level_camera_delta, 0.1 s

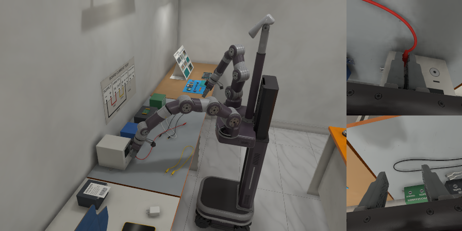R 272 908 1924, -42 90 11, -25 0 -97, 60. L -227 1020 1263, -32 94 9, -25 1 -97, 10. Base. Camera 1869, 1 50 87, 100 -2 0

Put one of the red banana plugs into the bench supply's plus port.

R499501500500500500500 L485499503500500504490 B500500500
